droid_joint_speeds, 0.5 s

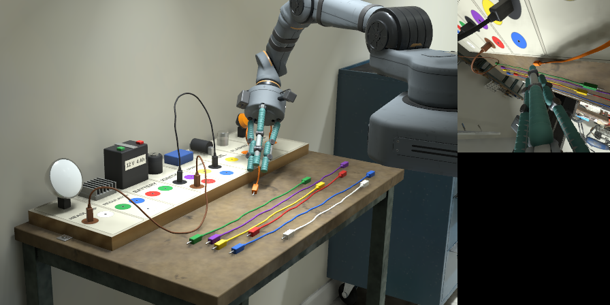R joints 40 -7 76 68 2 92 -94, 500 -136 60, -21 70 -69, 20 -66 -73, 23. Torso joints 877. Base. Camera -179 1340 585, 44 -85 -29, -89 -46 1

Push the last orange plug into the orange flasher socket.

[-0.04, 0.00, 0.09, 0.14, 0.19, -0.30, 0.02, 0.82, 0.000, 0.000, 0.000, 0.000]
